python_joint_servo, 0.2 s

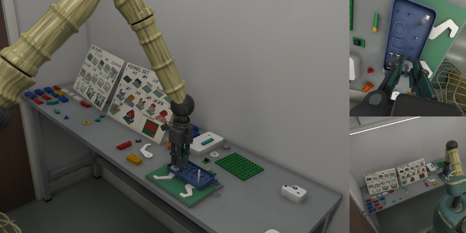R joints 138 19 -36 112 26 -26 46, 536 -622 72, 0 0 -100, -95 32 0, 22. Torso joints 632. Base. Camera -466 -1082 781, 81 40 -43, 45 -89 3
arm.servo_j([2.414, 0.335, -0.636, 1.962, 0.458, -0.456, 0.797])
arm.gripper.move(0.022)
torso.move(0.632)
base.move(0.000, 0.000, 0.000)

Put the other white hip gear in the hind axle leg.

arm.servo_j([2.457, 0.300, -0.663, 1.948, 0.425, -0.526, 0.779])
arm.gripper.move(0.035)
